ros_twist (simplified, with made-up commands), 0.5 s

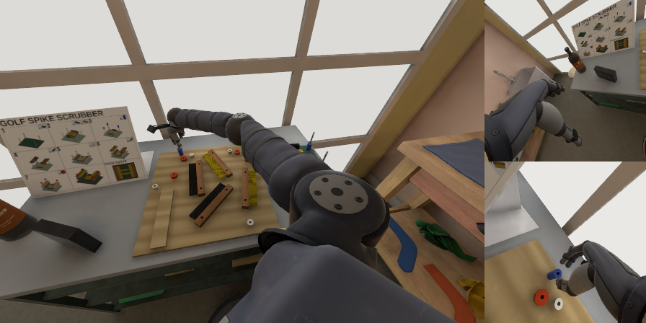R 762 -386 82, 0 0 -100, 96 -30 0, 30, tips 15 24 124, 24 69 125, 6 70 125, -10 40 66, -22 39 60. L 400 303 462, 0 0 -100, -100 0 0, 96, tips 15 12 123, 21 -106 124, 4 -106 125, -13 -107 122, -28 -104 102. Base. Head -52 44. Camera 100 -65 604, 44 -57 -70, -79 -61 0

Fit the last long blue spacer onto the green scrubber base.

right_twist: {linear: {x: 0.000, y: -0.001, z: -0.046}, angular: {x: 0.00, y: 0.00, z: 0.00}}
right_gripper: {position: 0.030}
right_thumb: {thumb_x: 0.000, thumb_y: 0.000, thumb_z: 0.000}
right_index: {index_x: 0.000, index_y: 0.000, index_z: 0.000}
right_middle: {middle_x: 0.000, middle_y: 0.000, middle_z: 0.000}
right_ring: {ring_x: 0.000, ring_y: 0.000, ring_z: 0.000}
right_little: {little_x: 0.000, little_y: 0.000, little_z: 0.000}
left_twist: {linear: {x: 0.000, y: 0.000, z: 0.000}, angular: {x: 0.00, y: 0.00, z: 0.00}}
left_gripper: {position: 0.096}
left_thumb: {thumb_x: 0.000, thumb_y: 0.000, thumb_z: 0.000}
left_index: {index_x: 0.000, index_y: 0.000, index_z: 0.000}
left_middle: {middle_x: 0.000, middle_y: 0.000, middle_z: 0.000}
left_ring: {ring_x: 0.000, ring_y: 0.000, ring_z: 0.000}
left_little: {little_x: 0.000, little_y: 0.000, little_z: 0.000}
cmd_vel: {linear: {x: 0.000, y: 0.000}, angular: {z: 0.000}}
head: {pan: 0.00, tilt: 0.00}
